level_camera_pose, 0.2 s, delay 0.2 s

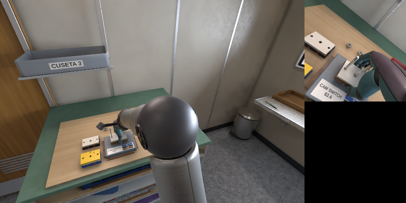R -173 570 534, -10 99 -2, -41 -2 91, 54, tips 15 13 124, 21 81 125, 4 81 125, -13 79 121, -28 79 110. Base. Camera 626, 0 55 84, 100 0 0
R457642383490599498459498591054t500500500i500500500m500500500r500500500l500500500 B500500500

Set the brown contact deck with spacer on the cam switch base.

R457643383490600498459498591058t500496500i500503500m500504500r500503500l500504500
